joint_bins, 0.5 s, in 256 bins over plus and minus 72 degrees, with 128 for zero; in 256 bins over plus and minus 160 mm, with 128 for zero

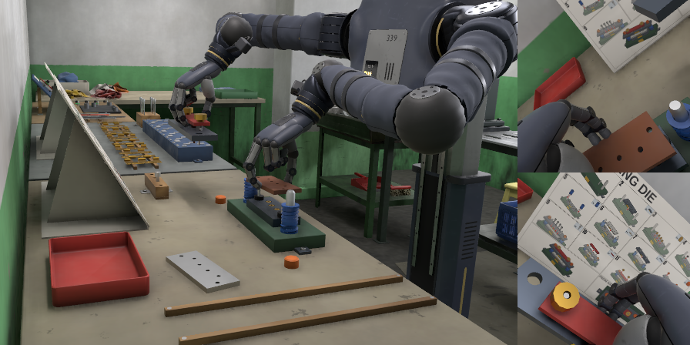R joints 96 65 -97 134 54 -79 80, 462 -230 178, -1 0 -100, 99 -10 -1, 26, tips 16 26 124, 24 67 125, 5 66 125, -10 42 56, -22 42 51. L joints 65 30 -86 133 31 -99 89, 404 38 96, 0 0 -100, -99 11 0, 50, tips 16 -14 124, 23 -79 125, 6 -79 125, -10 -40 61, -21 -40 55. Torso joints 728. Base. Camera 917 942 352, -46 -86 -23, -88 46 3

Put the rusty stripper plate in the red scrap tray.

129 128 127 128 129 128 128 30 128 128 128 128 128 128 128 128 128 128 128 128 128 128 128 137 143 139 109 144 149 105 94 128 128 128 128 128 128 128 128 128 128 127 126 128 127 126 127 128 128 128
